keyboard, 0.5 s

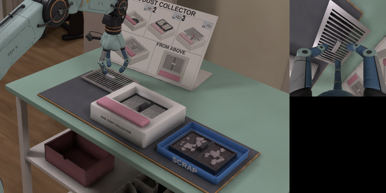R -65 832 1607, 0 100 2, 64 -1 77, 55, tips 0 -36 147, 30 18 147, -31 18 147. Base. Camera 1701, 4 51 86, 100 -7 0

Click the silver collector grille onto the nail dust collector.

> a1 f27 k1 x43 thumb 0 16 -1 index -14 -8 -1 middle 12 -7 -1
